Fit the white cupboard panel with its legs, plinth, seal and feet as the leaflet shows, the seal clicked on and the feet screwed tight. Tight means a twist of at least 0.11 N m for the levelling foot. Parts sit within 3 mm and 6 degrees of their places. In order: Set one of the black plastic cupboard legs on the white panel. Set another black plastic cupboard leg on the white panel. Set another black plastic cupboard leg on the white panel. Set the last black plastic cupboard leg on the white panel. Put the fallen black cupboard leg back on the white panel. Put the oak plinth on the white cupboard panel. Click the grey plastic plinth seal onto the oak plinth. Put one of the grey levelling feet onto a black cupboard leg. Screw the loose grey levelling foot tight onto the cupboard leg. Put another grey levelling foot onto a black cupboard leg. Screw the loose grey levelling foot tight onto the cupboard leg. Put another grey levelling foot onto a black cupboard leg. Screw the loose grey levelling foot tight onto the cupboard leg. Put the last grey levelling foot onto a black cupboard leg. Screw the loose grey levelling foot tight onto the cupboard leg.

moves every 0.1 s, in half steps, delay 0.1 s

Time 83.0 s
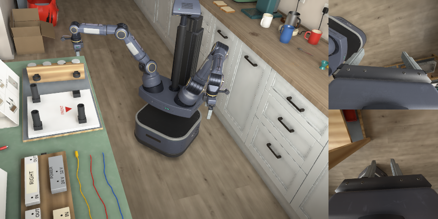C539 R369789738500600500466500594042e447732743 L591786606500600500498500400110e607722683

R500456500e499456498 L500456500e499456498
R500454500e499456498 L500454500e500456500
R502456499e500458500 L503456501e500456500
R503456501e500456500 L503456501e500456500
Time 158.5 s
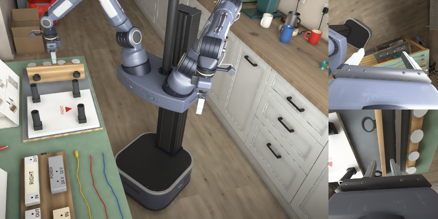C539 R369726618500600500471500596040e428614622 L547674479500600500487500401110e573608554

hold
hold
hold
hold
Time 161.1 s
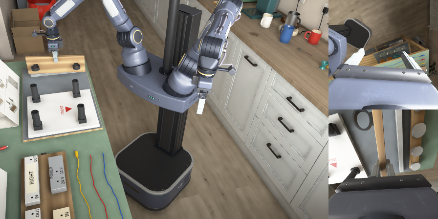C539 R372721615500600500479500598016e432612624 L548674479500600500487500401110e573608553

R537412458500530500500
R554434442500544500500
R568462425500554500500
R574484418497558499500
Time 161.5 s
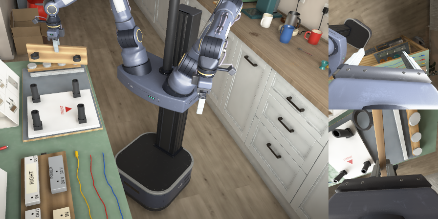C539 R380703607500600501500499600016e443607634 L548674479500600500487500401110e573608553

R576496418497560499500e521494493
R578498417500562500500e521494480
R579496415500562500500e522494472
R578496417500562500500
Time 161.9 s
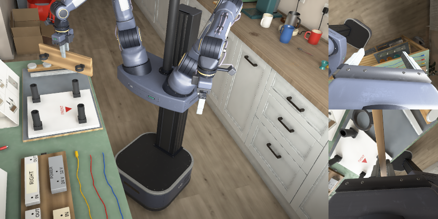C539 R395702590500600500542500591016e448606634 L548675479500600500487500401110e573608553

R576496418497562499500
R576498418497564499500
R574504418498562501500
R571518421500558500500
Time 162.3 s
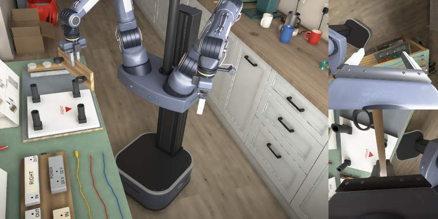C539 R410702572500600500577500563016e454605625 L548675479500600500487500401110e573608553

R554548440500544500500
R533576466500528500500
R516586486
R504572499
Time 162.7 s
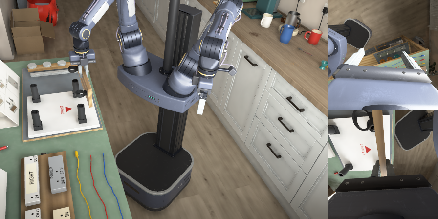C539 R422711559500600501594500535016e461606609 L548675479500600500487500401110e573608553

R497542505498500501500
hold
hold
R501496502
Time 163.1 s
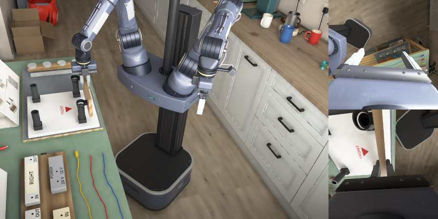C539 R423722559500600500594500533016e460609602 L548675479500600500487500401110e573608553

hold
R498500501499500498500
R497504503
R497506503
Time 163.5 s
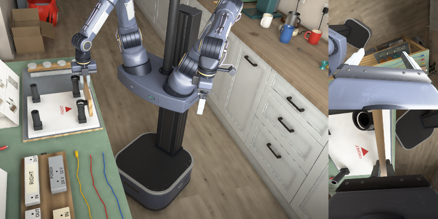C539 R423722559500600500594500533016e459609602 L548675479500600500487500401110e573608553

R501508502
R501508502
R501508504
R501504502
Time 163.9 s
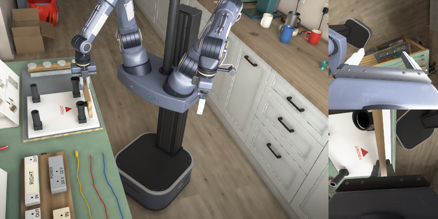C539 R422724559500600501594500533016e459610600 L548675479500600500487500401110e573608553

hold
hold
hold
R501492502
R501486502495500497500
